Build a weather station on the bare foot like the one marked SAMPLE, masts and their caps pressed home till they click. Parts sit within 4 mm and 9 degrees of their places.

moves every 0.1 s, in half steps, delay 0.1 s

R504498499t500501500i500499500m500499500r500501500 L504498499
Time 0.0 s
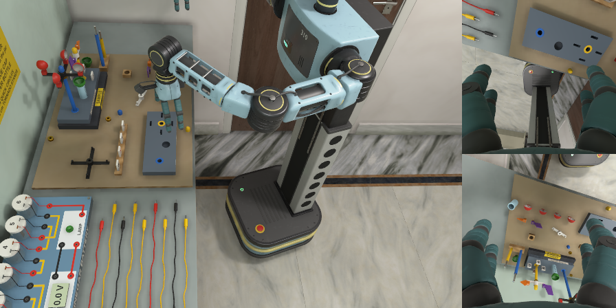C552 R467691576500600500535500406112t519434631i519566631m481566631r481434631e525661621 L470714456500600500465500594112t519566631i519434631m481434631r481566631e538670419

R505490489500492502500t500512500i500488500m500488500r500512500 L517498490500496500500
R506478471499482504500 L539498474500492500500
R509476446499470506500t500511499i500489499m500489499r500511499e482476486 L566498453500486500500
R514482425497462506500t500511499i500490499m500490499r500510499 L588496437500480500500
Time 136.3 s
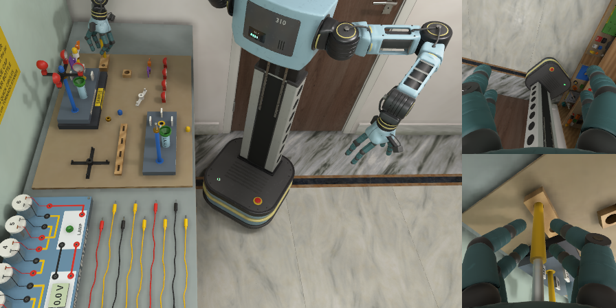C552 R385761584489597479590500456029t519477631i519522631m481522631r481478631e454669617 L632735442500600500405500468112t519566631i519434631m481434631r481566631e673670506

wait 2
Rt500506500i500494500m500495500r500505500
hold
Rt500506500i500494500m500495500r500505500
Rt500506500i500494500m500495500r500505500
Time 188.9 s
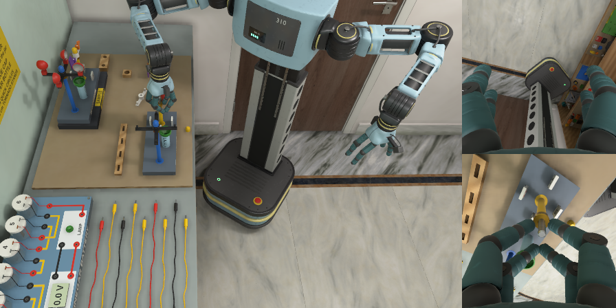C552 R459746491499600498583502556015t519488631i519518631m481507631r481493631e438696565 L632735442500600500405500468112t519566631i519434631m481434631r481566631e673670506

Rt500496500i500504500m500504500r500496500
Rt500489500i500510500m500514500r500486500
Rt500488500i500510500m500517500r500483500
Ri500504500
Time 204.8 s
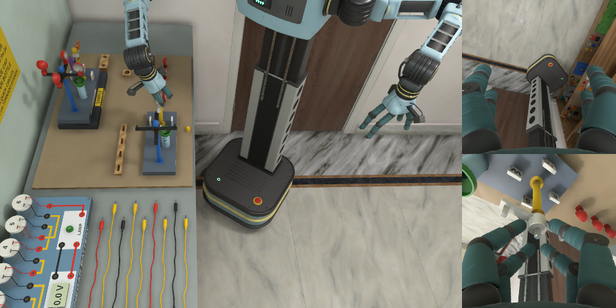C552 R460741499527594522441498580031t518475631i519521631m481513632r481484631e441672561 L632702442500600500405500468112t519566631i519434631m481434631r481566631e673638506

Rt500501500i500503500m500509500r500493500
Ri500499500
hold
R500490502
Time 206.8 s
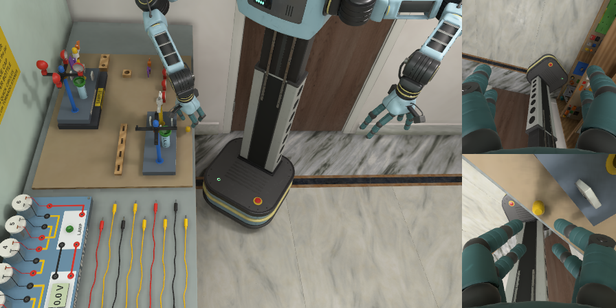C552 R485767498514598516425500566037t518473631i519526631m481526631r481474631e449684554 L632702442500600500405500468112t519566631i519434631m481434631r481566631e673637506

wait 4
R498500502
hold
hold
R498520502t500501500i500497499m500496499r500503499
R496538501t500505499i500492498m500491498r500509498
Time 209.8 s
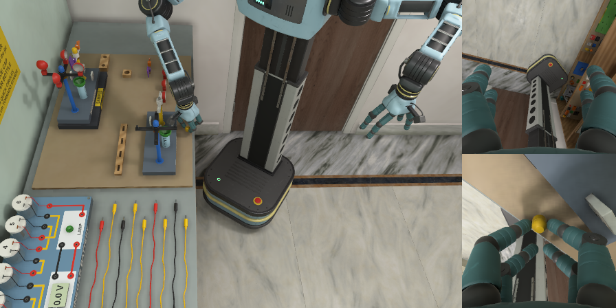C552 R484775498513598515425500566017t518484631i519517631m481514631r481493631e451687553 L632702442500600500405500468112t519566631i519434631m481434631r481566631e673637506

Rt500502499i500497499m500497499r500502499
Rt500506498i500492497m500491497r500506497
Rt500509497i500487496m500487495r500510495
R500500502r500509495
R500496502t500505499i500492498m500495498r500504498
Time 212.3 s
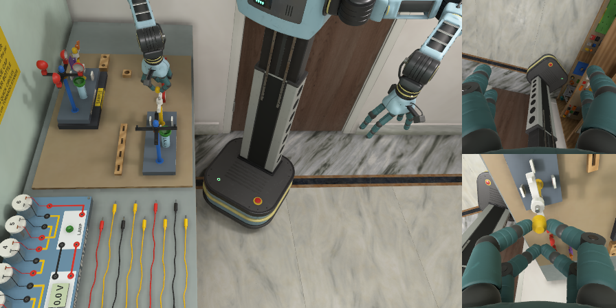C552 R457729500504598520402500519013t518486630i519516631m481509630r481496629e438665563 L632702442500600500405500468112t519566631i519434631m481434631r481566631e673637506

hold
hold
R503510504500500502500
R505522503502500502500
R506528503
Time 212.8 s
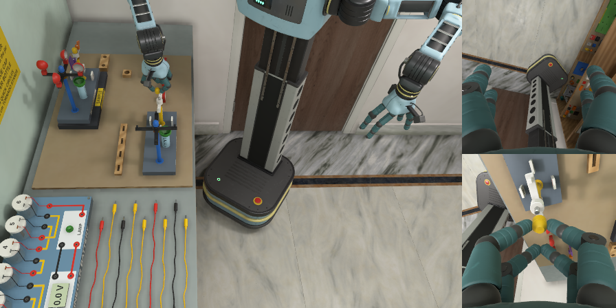C552 R457729500504598520402500519014t518486630i519516631m481509630r481496629e438665563 L632702442500600500405500468112t519566631i519434631m481434631r481566631e673637506

R506528503
R505522503
R502516502
R500510502
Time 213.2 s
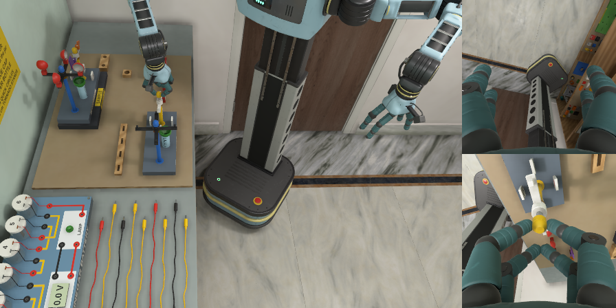C552 R458734500503598521402499519014t518486630i519516631m481509630r481496629e439667562 L632702442500600500405500468112t519566631i519434631m481434631r481566631e673637506

R500508502
hold
hold
hold
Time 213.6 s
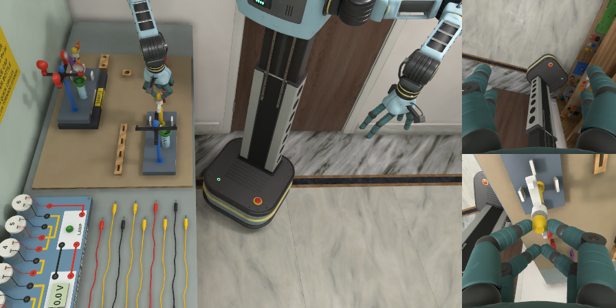C552 R458736500503598521402499519014t518486630i519516631m481509630r481496629e439667562 L632702442500600500405500468112t519566631i519434631m481434631r481566631e673637506

hold
R499506504
R499510504
R500510502
R500506502
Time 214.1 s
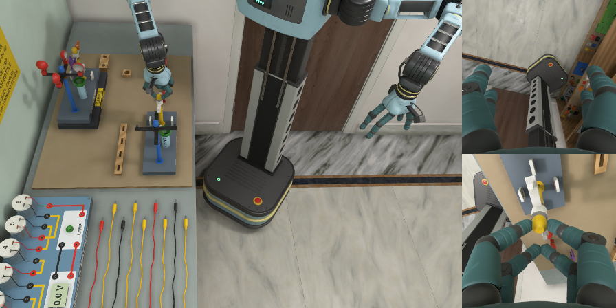C552 R458737500503598521402499519014t518486630i519516631m481509630r481496629e439668562 L632702442500600500405500468112t519566631i519434631m481434631r481566631e673637506

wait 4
Rt500502500i500497500m500499500r500501500
Rt500500501i500500501m500501500r500501500
Rt500498500i500502500m500502500r500498500
R500500502t500496500i500504500m500504500r500496500
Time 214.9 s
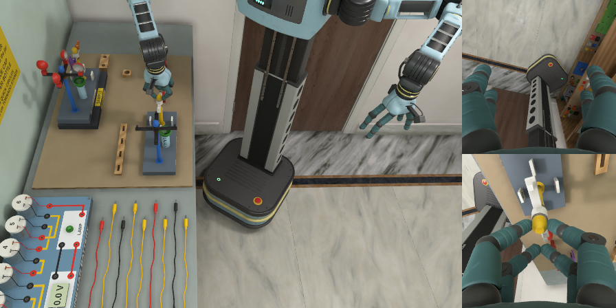C552 R458737500503598521402499519016t518485631i519517631m481510630r481495630e439668562 L632702442500600500405500468112t519566631i519434631m481434631r481566631e673637506

Rt500494499i500506499m500508500r500487500
Rt500496500i500504500m500508501r500487501
Ri500501500m500507501r500489501
hold
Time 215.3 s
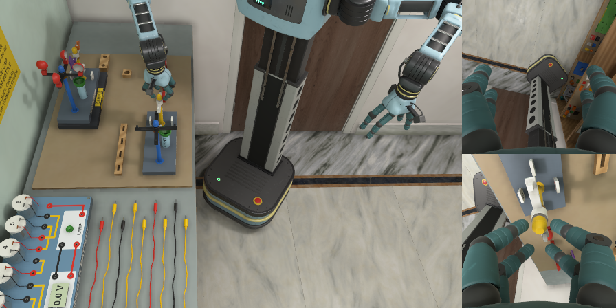C552 R458737500503598521402499519026t518480631i519522631m481517630r481484630e439668562 L632702442500600500405500468112t519566631i519434631m481434631r481566631e673637506

hold
hold
R498492502498500500500
R499480504494500501500
R499470504492500501500
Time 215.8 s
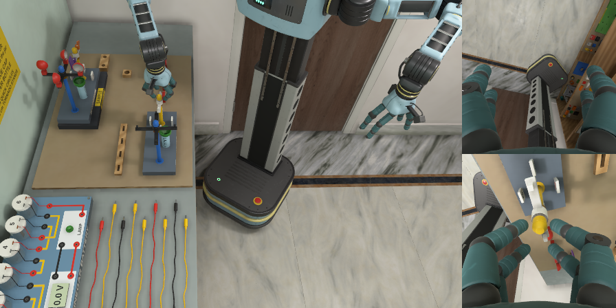C552 R458737500503598521402499519025t518480631i519521631m481520631r481480631e439668562 L632702442500600500405500468112t519566631i519434631m481434631r481566631e673637506

R499466506490500499500
R499472506r500499500
hold
R500492502498502500500
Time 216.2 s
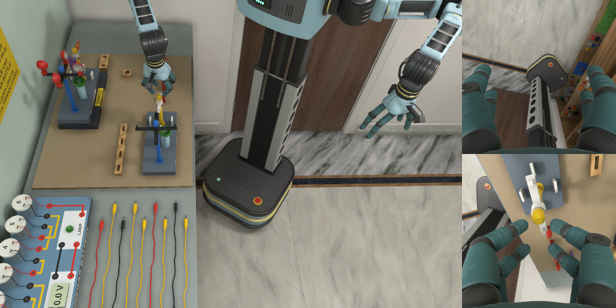C552 R458732501503599516402500519025t518480631i519521631m481520631r481480631e438666565 L632702442500600500405500468112t519566631i519434631m481434631r481566631e673637506

hold
hold
R500500502
hold
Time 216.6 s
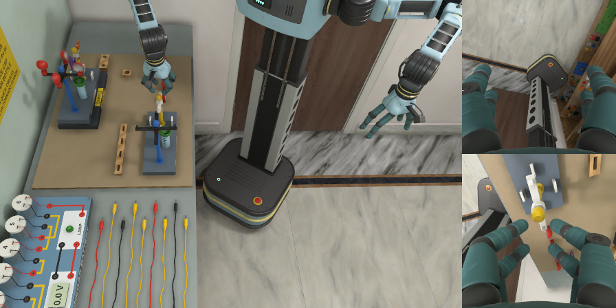C552 R458732500503599515402500520025t518480631i519521631m481520631r481479631e438665566 L632702442500600500405500468112t519566631i519434631m481434631r481566631e673637506

hold
hold
R501500504
hold
hold
R500500502
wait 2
Rt500505500i500496500m500495500r500504500
hold
Rt500505500i500496500r500504500
Rt500505500i500496500m500495500r500504500
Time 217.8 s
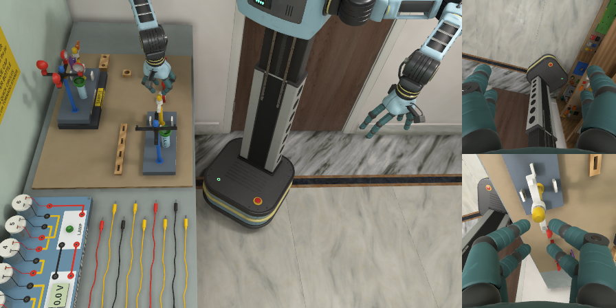C552 R458732501503599515402500520019t518483631i519518631m481517631r481482631e438665566 L632702442500600500405500468112t519566631i519434631m481434631r481566631e673637506

Rt500505500i500496500m500495500r500504500
Rt500505500i500496500r500504500
Rt500505500i500496500m500495500r500504500
Rt500505500i500496500m500495500r500504500
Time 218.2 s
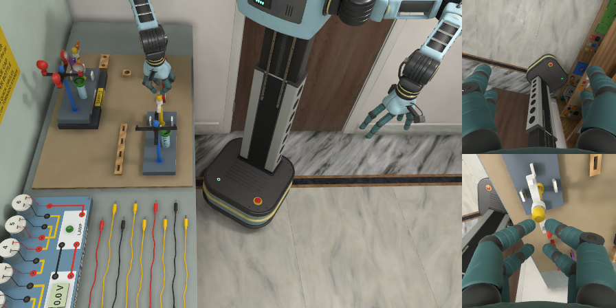C552 R458732501503599515402500520009t518489631i519514631m481512631r481486631e438665566 L632702442500600500405500468112t519566631i519434631m481434631r481566631e673637506

Rt500505500i500496500m500495500r500504500
Rt500504500i500496500m500495500r500504500
R500504502i500496500r500504500
R500510502i500496500r500504500
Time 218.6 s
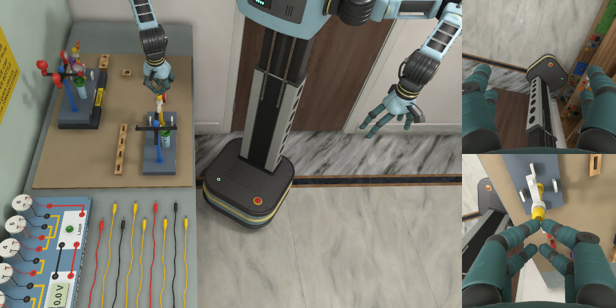C552 R458732501503599515402500520000t518495631i519510631m481506631r481491631e438665566 L632702442500600500405500468112t519566631i519434631m481434631r481566631e673637506

R501516504i500495500r500505500
R501518504t500510495i500486493m500486493r500514493
R501518504t500506498i500494497m500492497r500506497
R499522504t500507497i500492496m500491496r500507496
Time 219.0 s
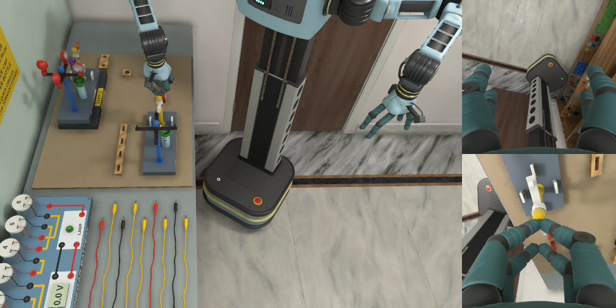C552 R458733500503599515402500520000t518495631i519507631m481506631r481493631e438666565 L632702442500600500405500468112t519566631i519434631m481434631r481566631e673637506

R499522504m500491496
hold
hold
hold
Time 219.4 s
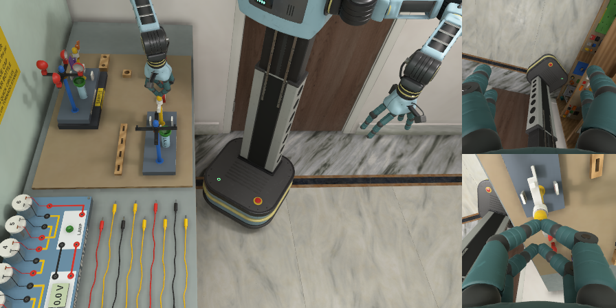C552 R458734500502599514402499520000t518496630i519509631m481505631r481493631e438666565 L633702442499600500405499468112t519566631i519434631m481434631r481566631e673637505

R497516505
R497506505
R497498505
R497488505
R497484505
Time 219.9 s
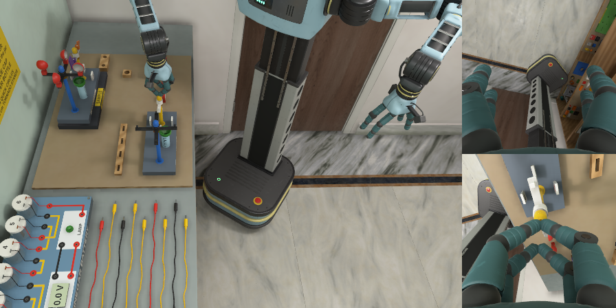C552 R458734500502599514402500520000t518496631i519508631m481505631r481493631e438666565 L632702442500600500405500468112t519566631i519434631m481434631r481566631e673638506

hold
R501490506i500491496m500490495r500509496
Rt500506497i500489495m500489494r500510495
Rt500507497i500488495m500488494r500511495
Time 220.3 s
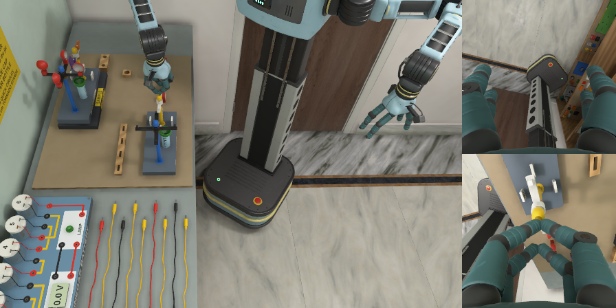C552 R458732501503599515402500520000t518496631i519508631m481505631r481493631e438666566 L632702442500600500405500468112t519566631i519434631m481434631r481566631e673637506

Rt500508496i500487494m500487493r500512494
Rt500509496i500486493m500486493r500514493
Rt500507497i500489495m500489495r500511495
R500500502t500502499i500496498m500496498r500503498
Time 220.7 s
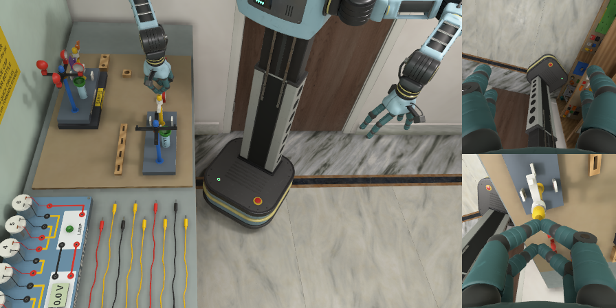C552 R458732501503599515402500520000t518497631i519508631m481504631r481493631e438665566 L632702442500600500405500468112t519566631i519434631m481434631r481566631e673637506

Re506524503
Rt500502499i500496498m500496498e513544506
Rt500502499i500496498e519558509
Re523562509
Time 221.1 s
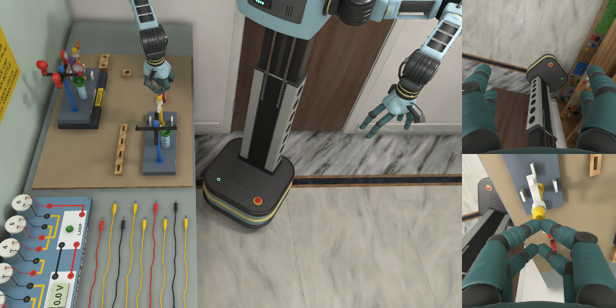C552 R458731500503599515402500520000t518496631i519509631m481505631r481492631e439668566 L632702442500600500405500468112t519566631i519434631m481434631r481566631e673638506

Rm500497498e527564506
Rr500504498e529564506
hold
hold
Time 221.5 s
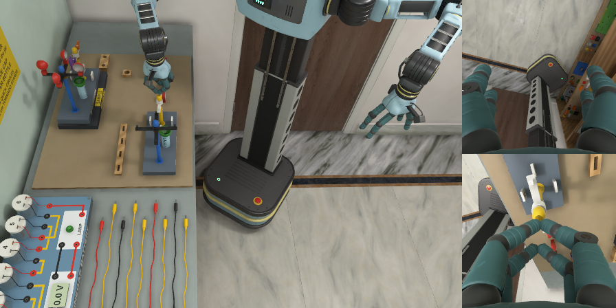C552 R458731500503599515402500520000t518496631i519509631m481505631r481492630e443679567 L632702442500600500405500468112t519566631i519434631m481434631r481566631e673638506

Rt500502499r500503499
hold
hold
R497490521498498500500t500500499i500498499m500498499r500502499
R490482542498496500500t500494500i500504500m500505500r500496500
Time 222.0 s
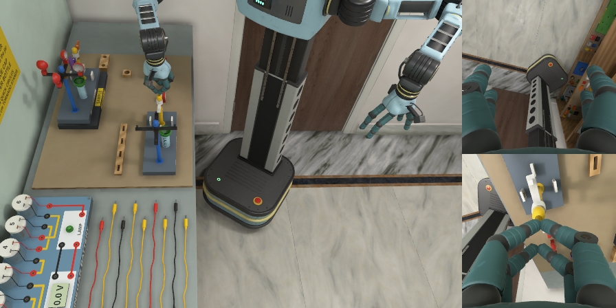C552 R458732501503599515402500520000t518496631i519508631m481505630r481492630e444681568 L632702442500600500405500468112t519566631i519434631m481434631r481566631e673638506

R480494577496492501500t500485501i500512501m500514501r500488501
R474514605496490501500t500483501i500514501m500518501r500485501
R469532623496490501500i500511500m500514500
R465542630496490501500m500507500r500494500
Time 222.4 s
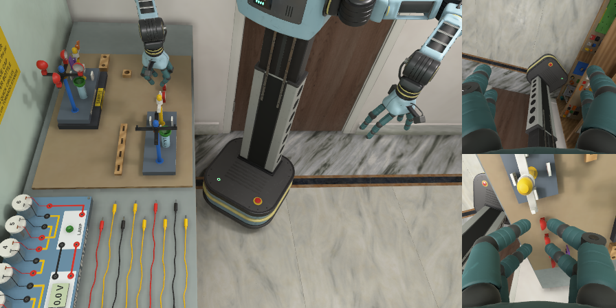C552 R454732513502599513401499516023t518480632i519519631m481519631r481481631e442676579 L632702442500600500405500468112t519566631i519434631m481434631r481566631e673638506

R465546630496490499500
R465548630496488499500
R467548630496488501500
R467548630496488501500t500501500i500499500m500499500r500501500
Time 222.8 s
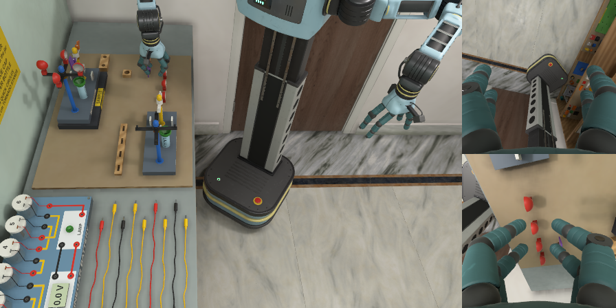C552 R448740535501599510400500509030t518477632i519523631m481523631r481477631e442660598 L632702442500600500405500468112t519566631i519434631m481434631r481566631e673638506

R466548632494490501500
R466548632494490499500
R466548632494490501500
R465550630494490501500
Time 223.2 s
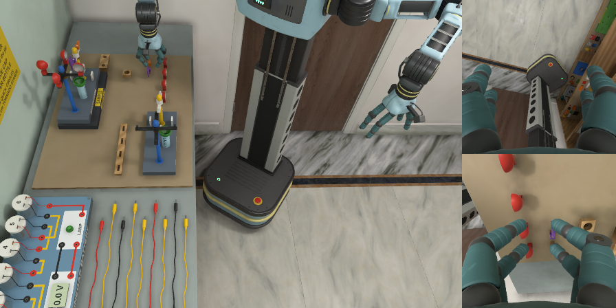C552 R443748556500600507400500503028t518478631i519522631m481522631r481478631e445640605 L632702442500600500405500468112t519566631i519434631m481434631r481566631e673638506

R467548624496490501500
R470546617496490501500
R474544603496490501500
R477544584496492501500
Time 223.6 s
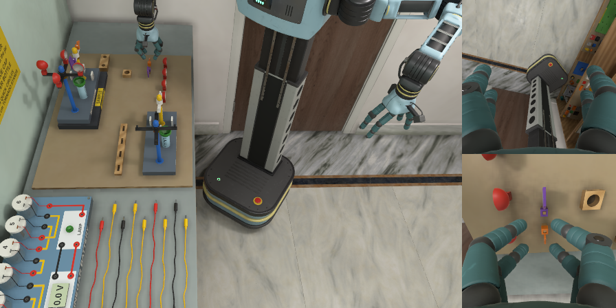C552 R437756577500600504400500497028t518478631i519522631m481522631r481478631e446633605 L632702442500600500405500468112t519566631i519434631m481434631r481566631e673638506

R484542559498494500500
R491538538498496500500
R495526519
R499514508
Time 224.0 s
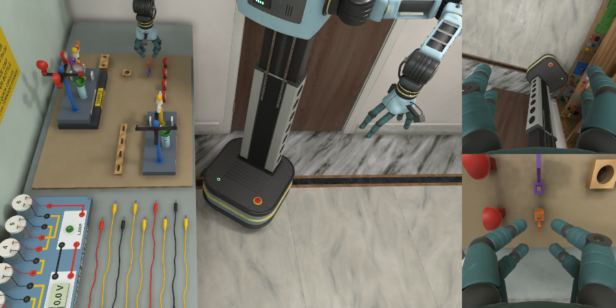C552 R434763586500600502400500494028t518478631i519522631m481522631r481478631e446635605 L632702442500600500405500468112t519566631i519434631m481434631r481566631e673638506

hold
hold
hold
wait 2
R500498498
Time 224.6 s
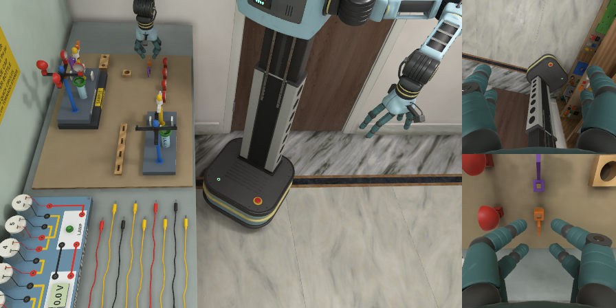C552 R434765587500600502400500493028t518478631i519522631m481522631r481478631e445637605 L632702442500600500405500468112t519566631i519434631m481434631r481566631e673638506

hold
hold
hold
R502522500
R502544500
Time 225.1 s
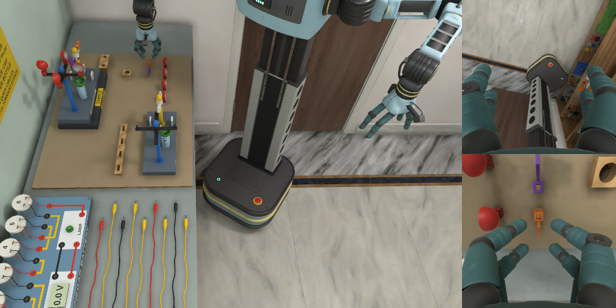C552 R434764586500600502400500493028t518478631i519522631m481522631r481478631e445637605 L632702442500600500405500468112t519566631i519434631m481434631r481566631e673638506

R502554500
R500546500502498500500
R500530500
hold
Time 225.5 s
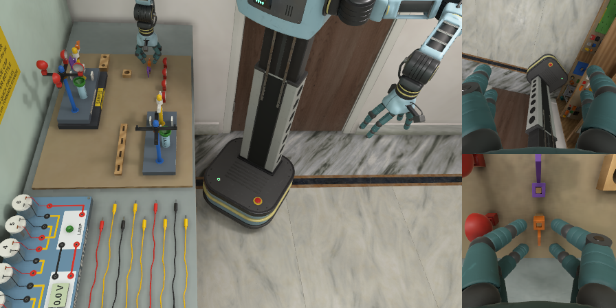C552 R434772586500600503400500493028t518478631i519522631m481522631r481478631e445644606 L632702442500600500405500468112t519566631i519434631m481434631r481566631e673638506

hold
hold
hold
hold
Rt500506500i500496500m500495500r500505500
